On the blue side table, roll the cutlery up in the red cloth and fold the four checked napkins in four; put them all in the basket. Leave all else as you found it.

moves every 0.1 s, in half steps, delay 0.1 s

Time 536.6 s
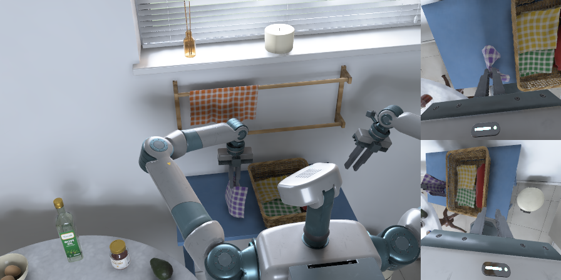C535 R630785598462592510592537509026e713729527 L519803597495600499599505509010e456721547

R523498494501500502500 L566514484499500511500
R521498494501500502500 L565518489499500511500
R519498493 L561520496499500511500
R519498493 L556524499499500511500
R517498493499500502500 L552524502499500513500
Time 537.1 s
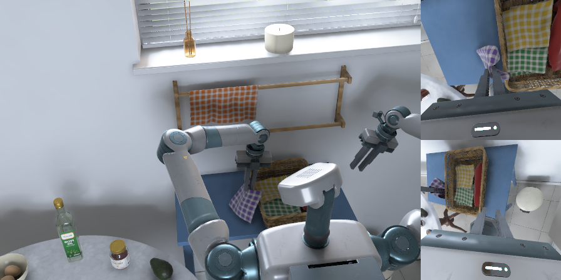C535 R635785597461591511592539509026e715731524 L533806595486599498599514510010e471720553

R515498496 L551526503499500513500
R514498496 L549526503501500512500e581510524
R514498496 L549528503501500510500
R511496495 L546526502501500510500
R509496495 L546526502500500508500
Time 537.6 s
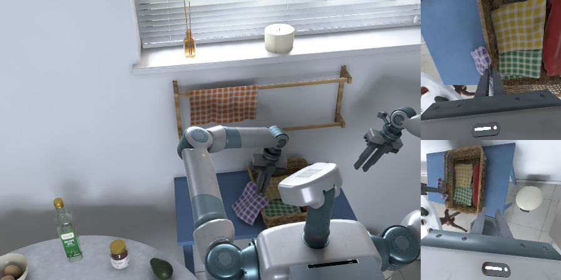C535 R639785596459591510591540508026e717733521 L545812596477597497597523510010e490723559

R507496496 L544526503500500508500
R505498497 L544526503500500508500
R503498497501500502500 L544526503500500508500
L546526502500500506500
L544524503500500506500
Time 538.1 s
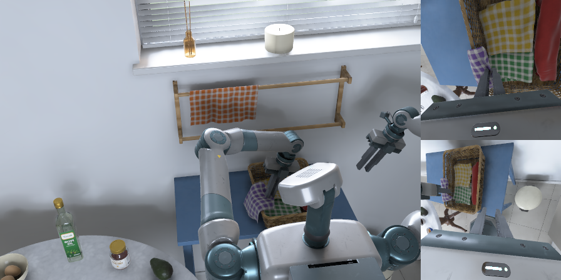C535 R641785596459591510591540508026e718733520 L555818597470595497595530510010e504728562

L542524501
L540524502499502504500
L540524502501502504500e558522501
R497496497 L540524502
L540522502501500502500
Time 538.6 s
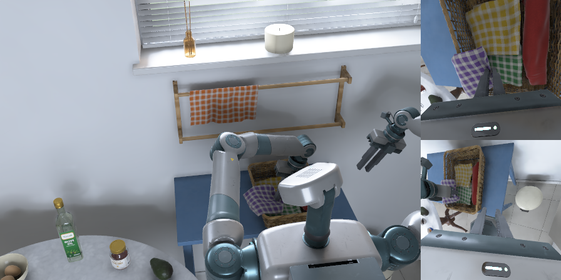C535 R641785596459590510591541508026e718733520 L563823597467594496594533509010e513732563

L540520502
L540516504
L538516502
L535514501
L531512500
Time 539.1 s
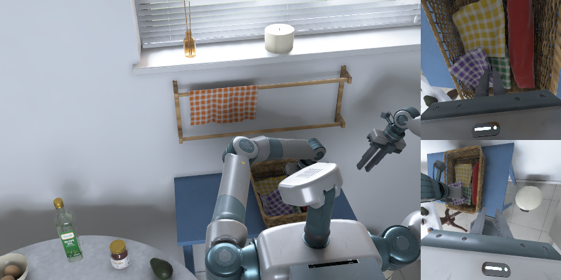C535 R641785596459590510591541508026e718733520 L572827598466594496594534509010e523737562

L529510500502500499500
L523508500
L516506500
hold
hold
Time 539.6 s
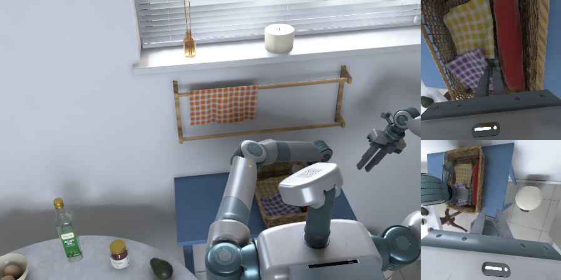C535 R641785596459590510591541508026e718733520 L578830599466594496594534509010e530741562

L499498498
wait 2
L497492497500502500500
L493486496500506500500
L488480495500510500500
L488476493500512500500
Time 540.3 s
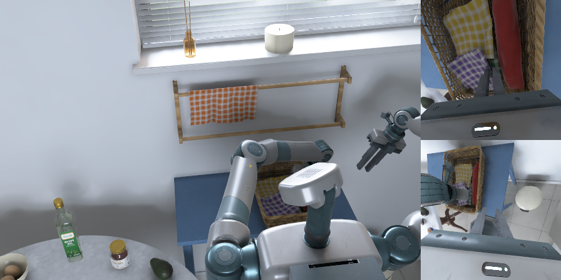C535 R641785596459590510591541508026e718733520 L578829599466594497594534507010e529739562

L488474493500514500500e494478500
L492474492501516502500
L494476491501518502500
L497478490500520500500
L500478492500522500500
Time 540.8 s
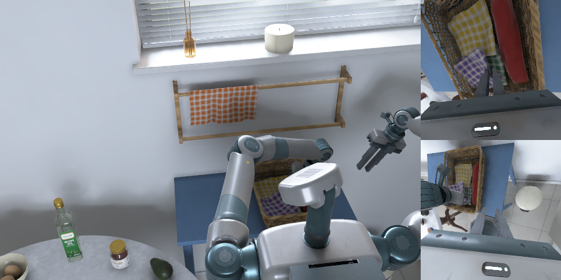C535 R641785596459590510591541508026e718733520 L577824597466594502594534495010e526734561

L502478491500522500500
L502482491500518500500
L502488493500514500500
hold
hold
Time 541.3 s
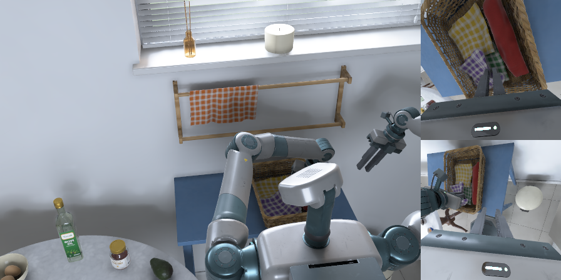C535 R641785596459590510591541508026e718733520 L577821596466594506593534484010e525731561

hold
L501502496496500501500
L505506495492498500500
L509510494488496501500
L509514495486494502500
L507516496484494502500
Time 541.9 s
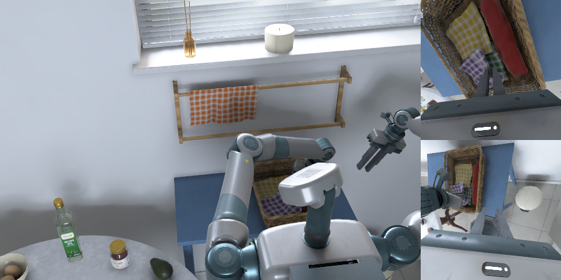C535 R641785596459590510591541508026e718733520 L578822596466594502592534483010e526733561

L503516497486496502500
L498516499490498501500
L492516502
L487516506
L486516508
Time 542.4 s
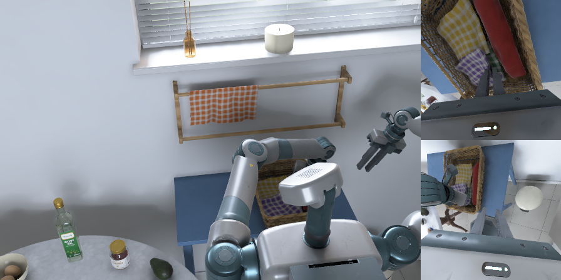C535 R641785596459590510591541508026e718733520 L579826596465593493592534482010e530740561

L484514509
L486514510502500499500
L488514509504500501500
L490514509506502500500e502504499
L491512506
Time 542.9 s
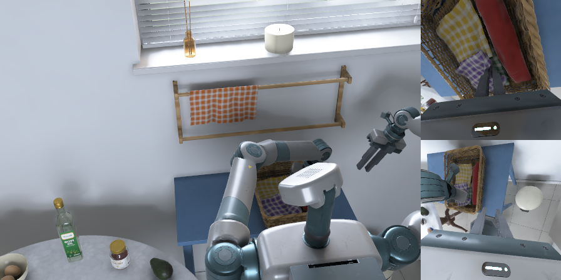C535 R641785596459590510591541508026e718733520 L576829598465593493592534482010e529742562

L493508504504502499500
hold
hold
hold
hold
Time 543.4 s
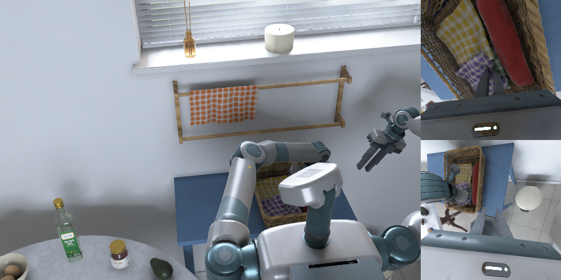C535 R641785596459590510591541508026e718733520 L575831600465593496592534482010e528742562

L499498498500500500506
L500498500500498500510
L502498499502498499508
L504496501
L508494500501500498500
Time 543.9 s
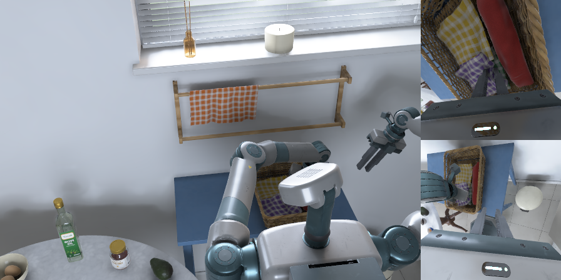C535 R641785596459590510591541508026e718733520 L576831600465594496593534483019e529742562

L514492498500500494500
L516490498502500491500
L518486497501500489503
L514478496504498491500
L509470495504494491503
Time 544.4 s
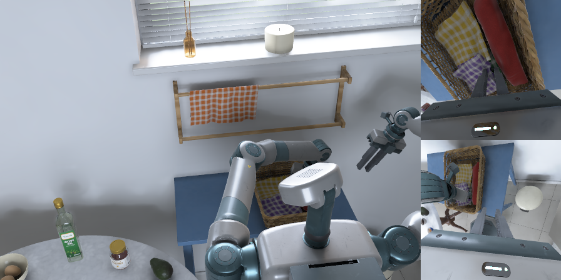C535 R641785596459590510591541508026e718733520 L579829600470595497594529484022e528741562

L505458495506490490500
L503452495505490488500
L496446493503490489500e468462498
L488442493503490487503
L475438490503488489500
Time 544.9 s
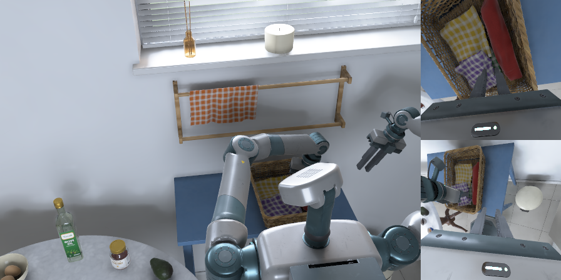C535 R641785596459590510591541508026e718733520 L580821599477597498597523490026e523735562

L464434489505488488500
L455430485505488488500
L448428485503490487500
L451438486501492489500
L460452490502494493503e450470491
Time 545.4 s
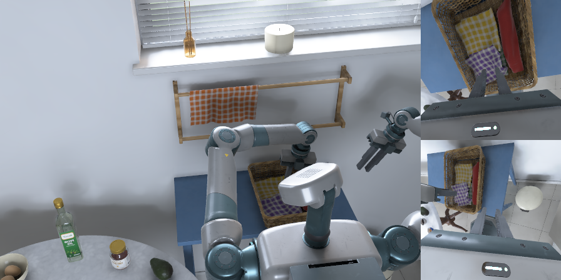C535 R641785596459590510591541508026e718733520 L572807597486599500599514499026e508725561

L476472494501496496500e476482494
hold
L497496497
hold
hold
hold
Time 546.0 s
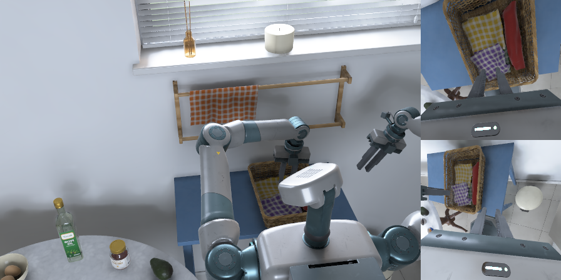C535 R641785596459590510591541508026e718733520 L568803597488599500599512501029e500721560

hold
R493496498504498499500 L478492496504502499500
R487494499507498502500 L457484495509504495500
R478490502511496503500 L428474493516508491500
R470486504514496505500 L407468492520512490500
R464484506518494505500 L398464492522512488500e369472461
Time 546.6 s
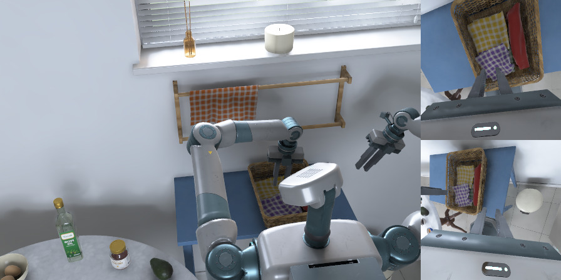C535 R638784597457589514590541512026e718734520 L559800596492599508600508498029e487717557

R461484508518494505500 L397462493522514488500e367478453
R459484509518494505500 L397460495522512488500e369480444
R458482511519494507500 L399460496524514487500
R453480511521492507500e497498505 L400460498525514487500
R452478513523492508500e497496505 L401460500527516486500
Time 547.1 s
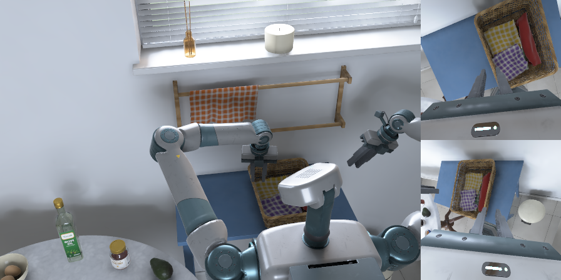C535 R631781599453585522588543521026e718734520 L539792596502597523599501490029e464713548

R445476513527490509500e499498502 L401458502529516486500
R443476518532488512500e501506502 L400456506531518483500
R437474519535488513500e498510507 L401456508533518483500
R435472522535488513500e496506509 L402456512535520482500
R429470521535488513500 L404456513535520482500
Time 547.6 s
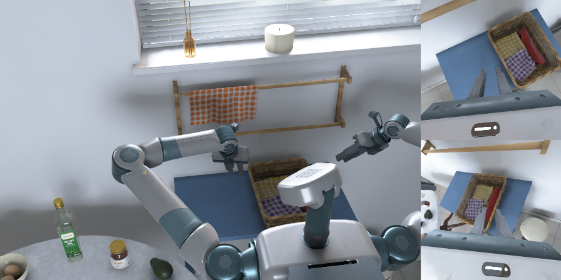C535 R619777603445575536582543537026e718734520 L519784597517589543597493476029e435717529

R428468524535488513500 L405454517536520480500
R424468525535488513500 L408454521536518480500
R424468527535488513500 L411454522537518482500
R423468529537488513500 L417454524535518482500
R425468531537488513500 L424454525535520482500
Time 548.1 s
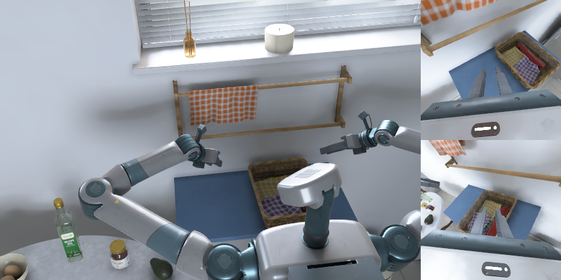C535 R603770609434558548574538556026e715735526 L498774602537570561590488459029e411732502

R422466532537486513500e470500543 L426454526535520482500
R420466534537486513500 L429452528535520482500
R415462538539486512500 L429450529535518482500
R413462540539486514500 L430448531535518482500
R412462542539486514500 L433450535535518482500
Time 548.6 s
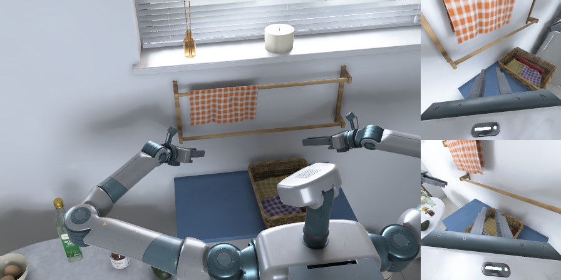C535 R587764616426540554566528570026e710735533 L484765607553550568583488445029e405741490

R414462542539486514500 L438452538535518482500
R416464543539488514500 L446456537535518482500
R423466544537488515500 L455458539535518482500
R429472542535490513500 L467464538531516485500
R437476542530490513500 L479468539527514486500
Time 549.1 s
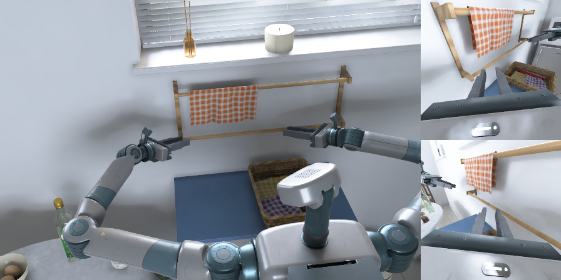C535 R567756627417515553555511583026e698748549 L471755617568523569572493431029e404752488

R444482538523492510500 L488474539524510487500
R450484538519494509500 L492478539520508490500e519548547
R454486535516496506500 L494482539516508491500e522550552
R457488534514496505500 L495486536513508494500e525548553
R468492527511496503500 L496492530511506495500e523544548
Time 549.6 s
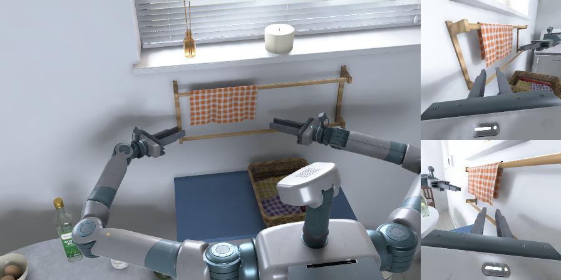C535 R556753635414503550550502586026e687755557 L468751625574509566567498425029e407761497

R479492520507498504500 L498492523509504495500e520536534
Le513522525
R499496502
L504496499
hold
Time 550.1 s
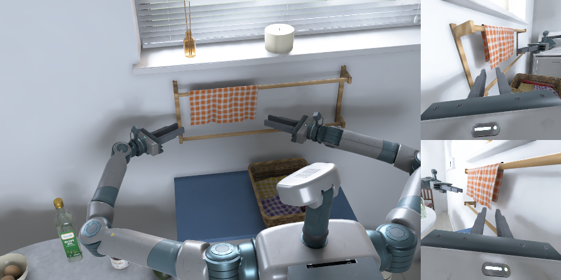C535 R553752638413500550550500587026e684757559 L468751628576505565565500424029e409766501

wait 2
R501498498
R503498497 L505496497
L507496496
R506498498
hold
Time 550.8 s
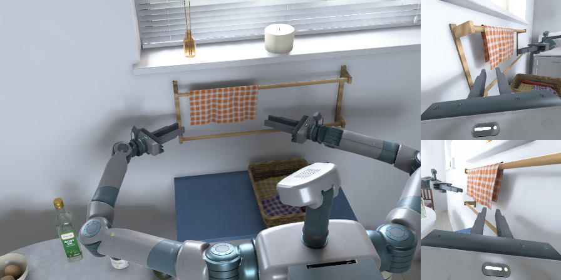C535 R553753638413500550550500587026e684757559 L468751628576505565565500424029e409766501

hold
hold
R492498502 L510498506
R481498507 L518498512e513512524
R468500513 L530500521e520520534
R462500519 L536502526
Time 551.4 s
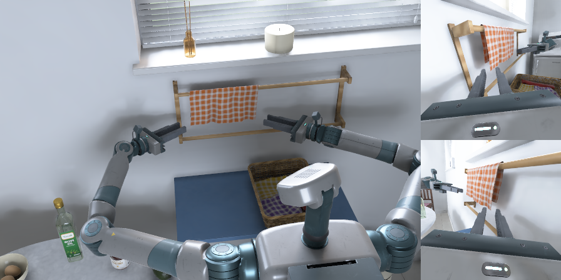C535 R551753640413500550550500587026e682757561 L471751630576505565565500424029e411767504

R460500519500498500500 L538502527
R461498517 L536502526
R465498516 L533500522
R467498515 L530500521
R469496515 L529498521
